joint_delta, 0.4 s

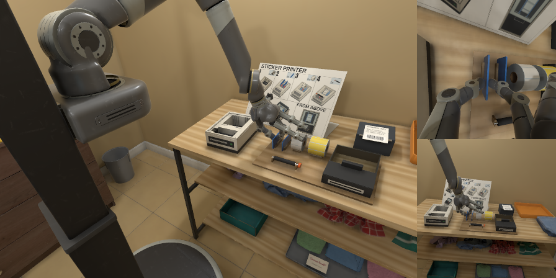R joints -2 63 -20 105 142 13 -69, 639 -192 58, 34 -22 -91, 8 -96 26, 4, tips 0 -15 176, 30 125 157, 0 12 179, -30 125 157. Torso joints 923. Base. Camera -122 -580 572, 59 62 -52, 67 -73 -11

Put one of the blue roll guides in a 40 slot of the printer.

R502491501505496496501496t500508498i500499501m500486495r500499501 B500500500
